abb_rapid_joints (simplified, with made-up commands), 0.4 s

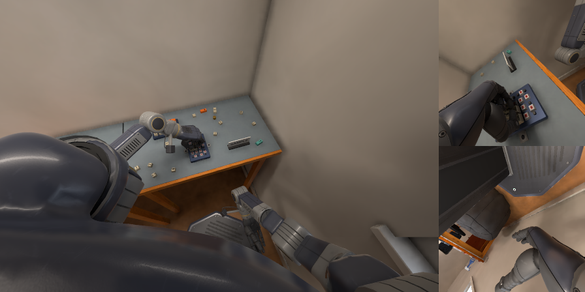R joints -29 20 -37 24 28 -109 8, 108 -149 656, -73 -62 27, -19 -19 -96, 96, tips 15 -12 123, 21 106 124, 4 106 125, -13 107 122, -28 104 102. L joints 94 49 -101 105 71 -62 -40, 395 252 836, 0 0 -100, -66 76 0, 0, tips 18 -35 106, 19 -54 108, 6 -43 74, -10 -40 66, -21 -39 59. Torso joints 592. Base. Camera 96 25 1438, 49 18 -86, 34 -94 0
T_ROB_R: MoveAbsJ [-29.3,19.8,-37.3,23.6,27.7,-109.0,8.2], v10, fine, tool0;
T_ROB_R: g_MoveTo 96.0;
T_ROB_R: Set_thumb [15.0,-12.0,123.1];
T_ROB_R: Set_index [21.1,105.7,124.2];
T_ROB_R: Set_middle [4.0,106.3,125.3];
T_ROB_R: Set_ring [-12.5,106.7,121.6];
T_ROB_R: Set_little [-28.1,104.4,102.2];
T_ROB_L: MoveAbsJ [93.7,49.2,-100.8,105.3,70.7,-62.0,-39.6], v10, fine, tool0;
T_ROB_L: g_MoveTo 0.0;
T_ROB_L: Set_thumb [17.7,-35.2,106.4];
T_ROB_L: Set_index [19.1,-54.2,108.4];
T_ROB_L: Set_middle [6.1,-43.2,74.1];
T_ROB_L: Set_ring [-10.1,-40.4,66.3];
T_ROB_L: Set_little [-21.1,-39.2,59.3];
Set_torso [592.2];
Set_base [0.0,0.0,0.0];

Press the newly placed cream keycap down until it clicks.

T_ROB_L: MoveAbsJ [93.8,48.9,-101.1,104.8,70.6,-61.7,-40.1], v10, fine, tool0;
T_ROB_L: Set_thumb [17.7,-39.7,106.4];
T_ROB_L: Set_index [19.8,-50.9,107.6];
T_ROB_L: Set_middle [5.7,-43.4,73.8];
T_ROB_L: Set_ring [-10.2,-40.6,65.5];
T_ROB_L: Set_little [-20.7,-39.2,59.4];
